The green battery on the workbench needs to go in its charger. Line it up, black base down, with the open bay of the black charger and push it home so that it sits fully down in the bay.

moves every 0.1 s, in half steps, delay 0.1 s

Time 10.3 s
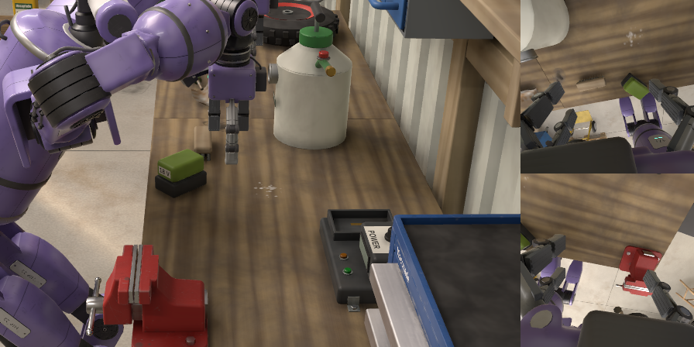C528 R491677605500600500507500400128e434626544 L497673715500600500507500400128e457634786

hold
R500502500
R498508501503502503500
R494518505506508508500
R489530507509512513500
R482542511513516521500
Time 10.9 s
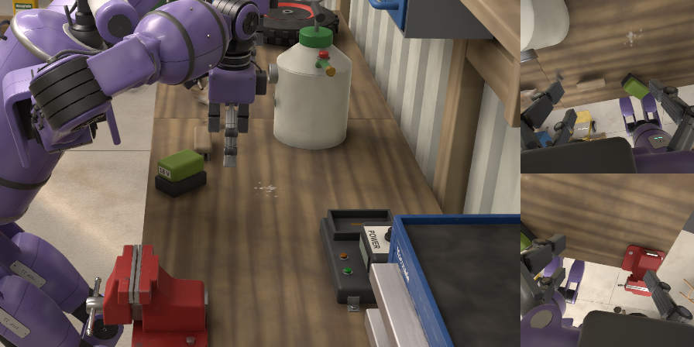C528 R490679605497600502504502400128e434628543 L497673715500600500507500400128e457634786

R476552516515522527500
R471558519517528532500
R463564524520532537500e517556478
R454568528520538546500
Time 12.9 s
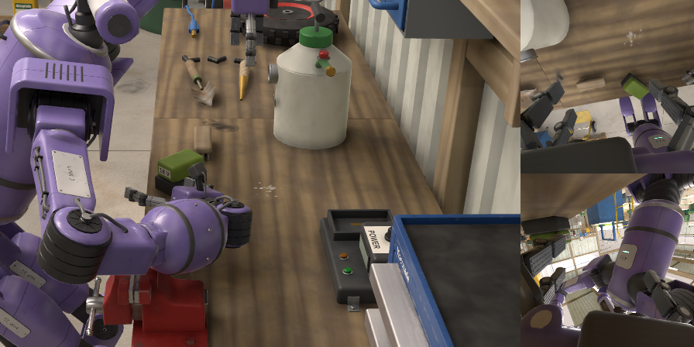C528 R453718633436518575425466443128e434685531 L497673715500600500507500400128e458634786

Re504486499
Re516462501
Re523440501
Re527442506
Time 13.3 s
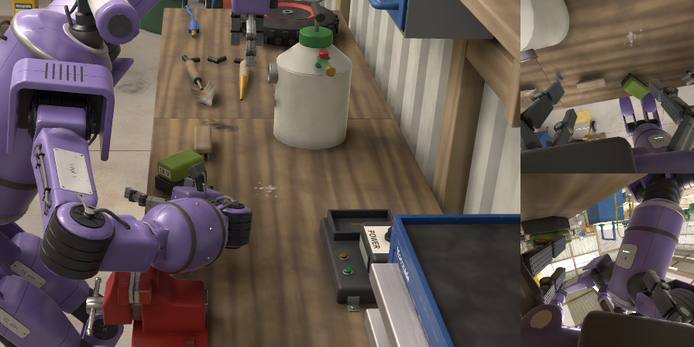C528 R453718633436517575425466443128e436681531 L497673715500600500507500400128e458634786

Re525450508
Re519460506
Re513466504
Re517466507 L500498500
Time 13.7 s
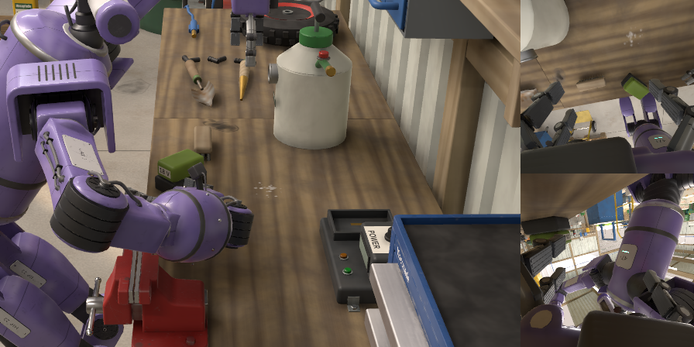C528 R453718633436517575425466443128e441671532 L497673715500600500507500400128e458634786

Re515472507
hold
Re507490504
hold
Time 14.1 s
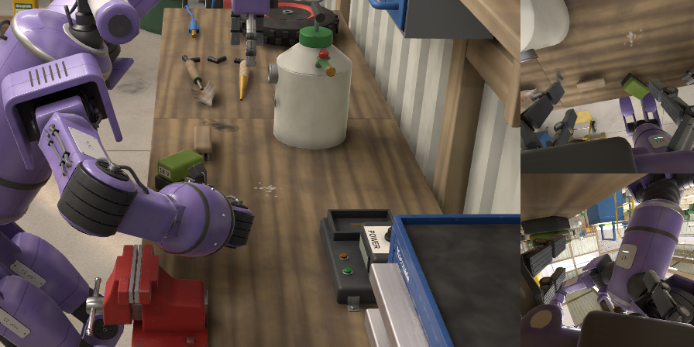C528 R453718633436517575425466443128e443665533 L498673715500600500507500400128e458634786

hold
hold
R501490504502494494500
R503478509502490488500
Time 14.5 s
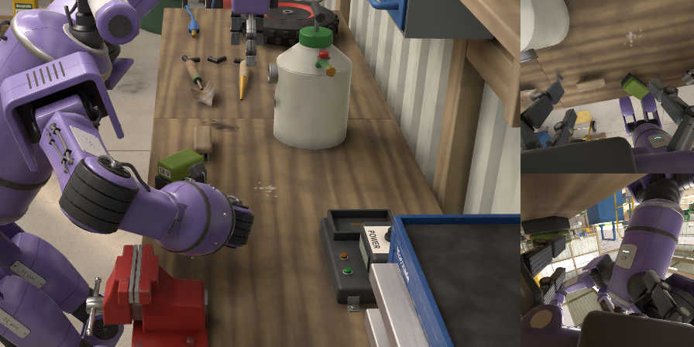C528 R453718633436517575425466443128e444664534 L497673715500600500507500400128e458634786

R506468516501484484500
R504462520502478480500
R506460523505474476500
R508462523506474475500
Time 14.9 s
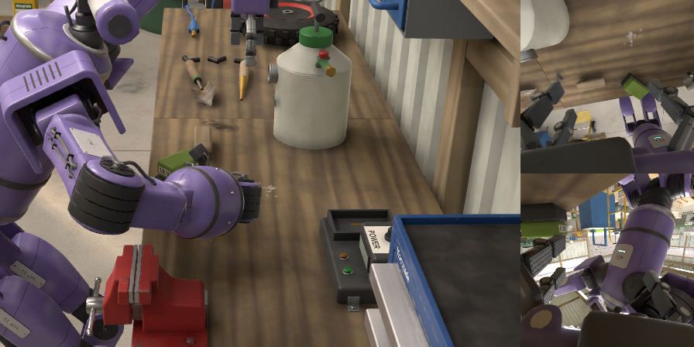C528 R454712637430525567429476434128e447666535 L497673715500600500507500400128e458634786

R505464525504474474500
R505468526503474476500
R506474529505474476500
R506478529506474475500
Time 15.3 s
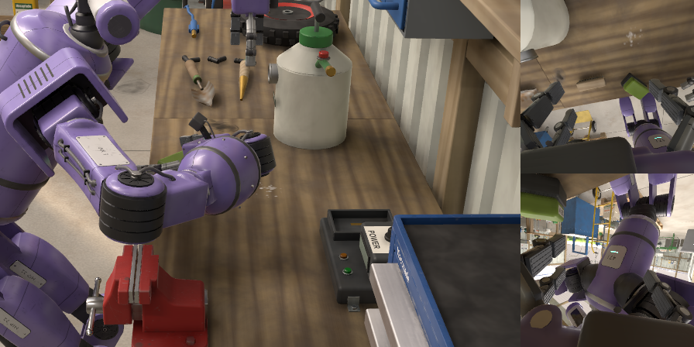C528 R455704642424538552441491420128e457673539 L497673715500600500507500400128e458634786

R505480531504474474500
R505484533504476474500
R504490535506476475500e562510550
R505492533505474476500
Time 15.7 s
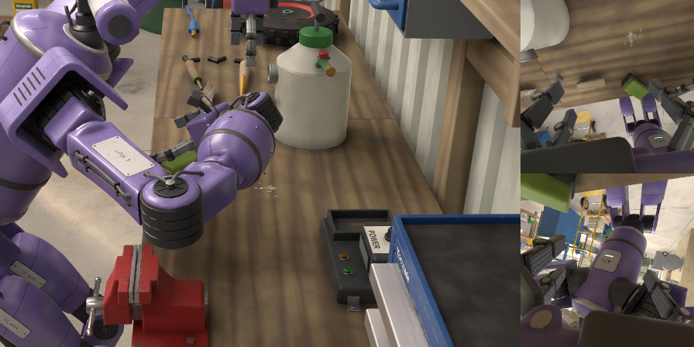C528 R457699649423552538458504410128e472679548 L497673715500600500507500400128e458634786

R504496535503474476500
R504500535504474474500
R504502535506474475500
R504504535506476475500
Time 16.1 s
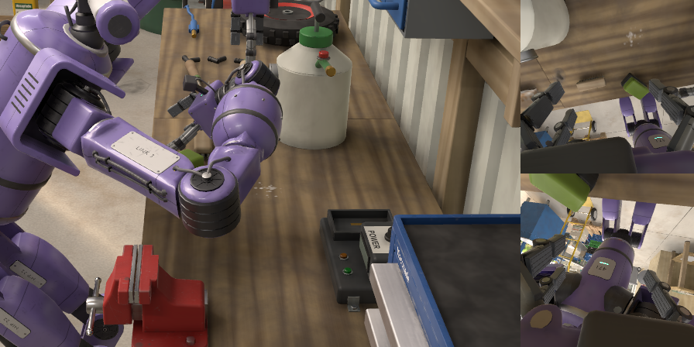C528 R458699657428565524479513403128e486680562 L498673715500600500507500400128e458634786

R504508535504476474500
R502510534504474474500
R502510534504474474500
R504510535506474475500e532484560
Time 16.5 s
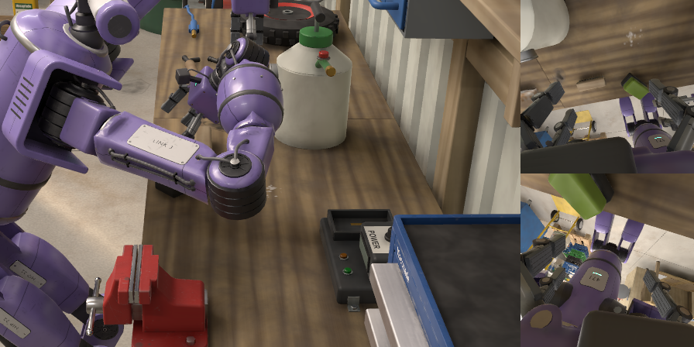C528 R458700664438578513502518402128e496680577 L497673715500600500507500400128e458634786

R504510535506474475500
R502510534504476474500
R502512536504476474500
R504512537504474474500
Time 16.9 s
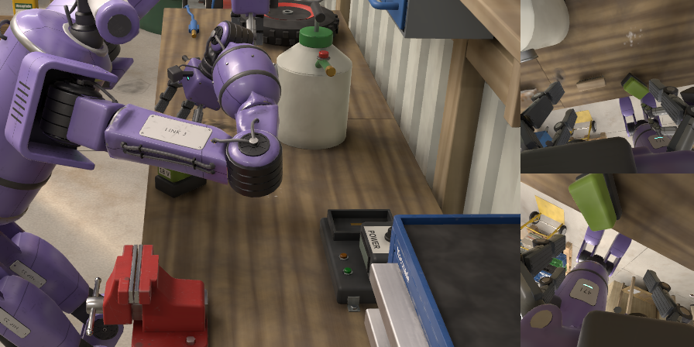C528 R459702672453588505525518405128e503677591 L497673715500600500507500400128e458634786

R504514535506474475500
R504518535506474475500
R504524535504474474500e511476553
R504528535504474474500e509462545
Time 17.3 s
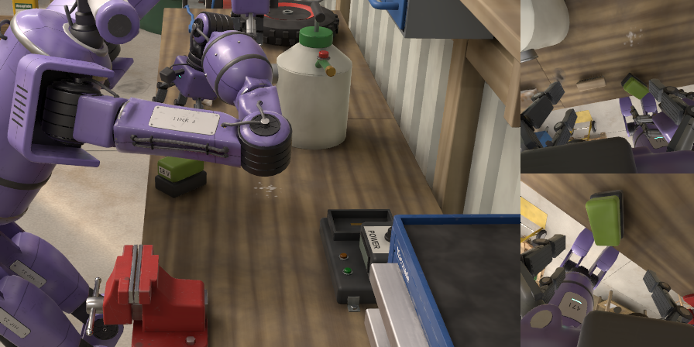C528 R460706680471596500547514413128e507674606 L497673715500600500507500400128e458634786

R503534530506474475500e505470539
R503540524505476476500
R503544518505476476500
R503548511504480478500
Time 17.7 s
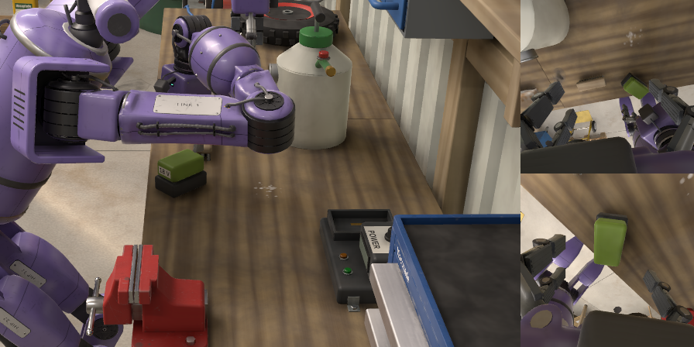C528 R461713687490599498565505424128e508669616 L497672715500600500507500400128e457633786

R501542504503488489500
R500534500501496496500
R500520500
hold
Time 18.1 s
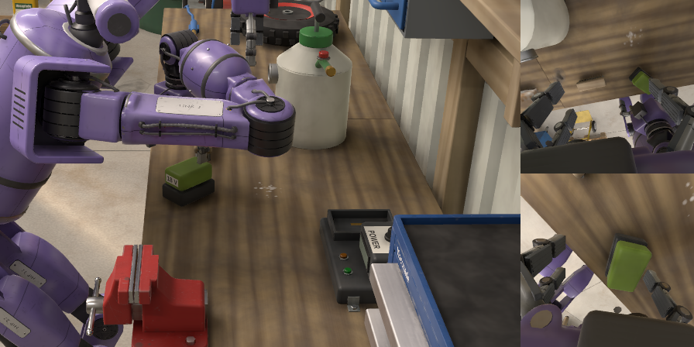C528 R461723688500600500573500431128e508673619 L497673715500600500507500400128e457633786

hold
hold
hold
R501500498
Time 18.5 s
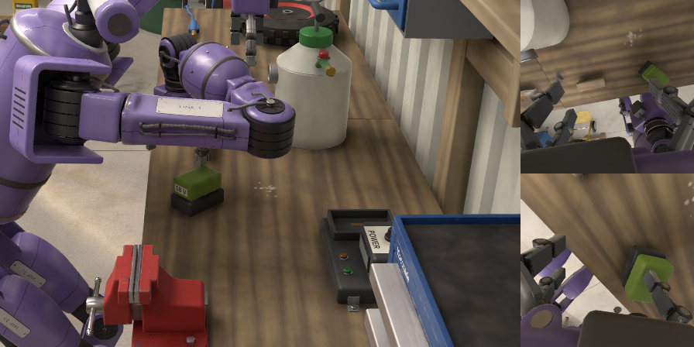C528 R461724688501600500573500431128e508674620 L497673715500600500507500400128e457633786

R508500488
R514500475
R522500461
R528500450
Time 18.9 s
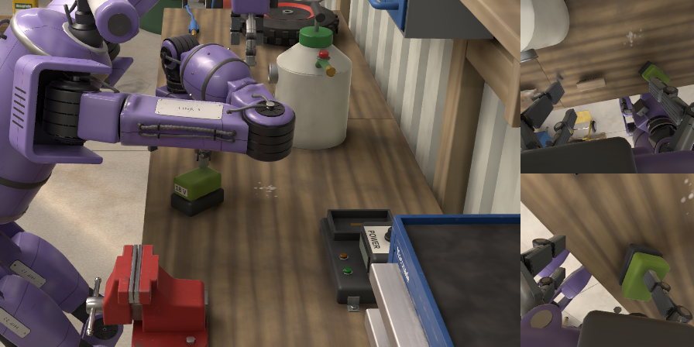C528 R463724686500600500573500431128e508674616 L497673715500600500507500400128e457633786

R529498446
R527498452499500502500
R519500464
R511502476
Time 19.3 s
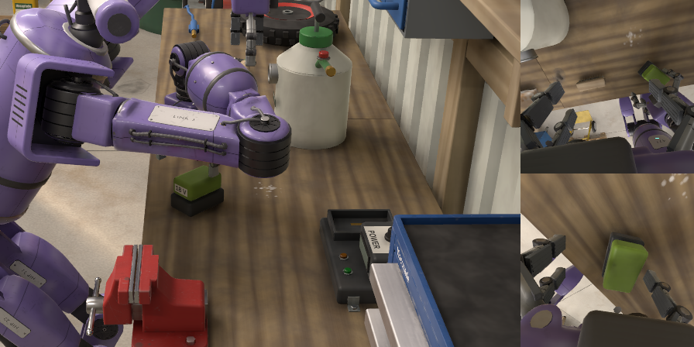C528 R469723675500600500573500431128e505674599 L497673715500600500507500400128e457633786

R507500490
hold
R500500500
hold
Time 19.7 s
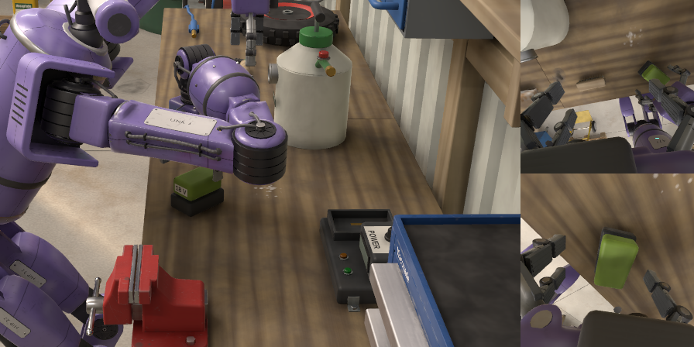C528 R471723671499600500573500431128e504674595 L497673715500600500507500400128e457633786

R501500498
R504500493
R507500485501500498500
R507500483
R506500487
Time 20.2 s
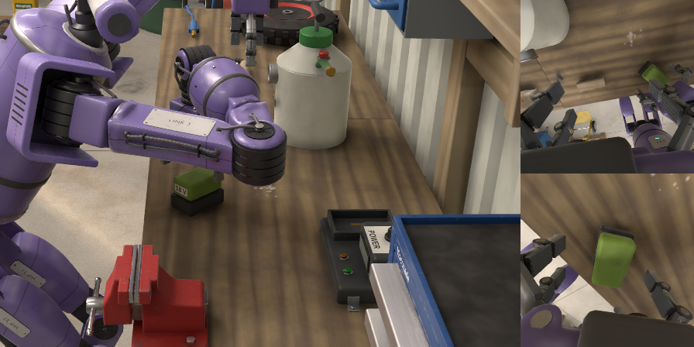C528 R471723670500600500573500431128e503674593 L498673715500600500507500400128e457633786

R504500493
hold
hold
R499512502500498500460
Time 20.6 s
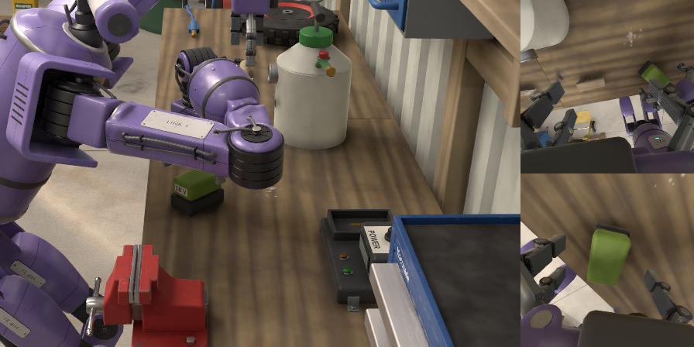C528 R472723668500600500573500431128e502674590 L497673715500600500507500400128e457633786

R501526502500498500460e499510502
R500526500500500500460
R500518500
R500510500
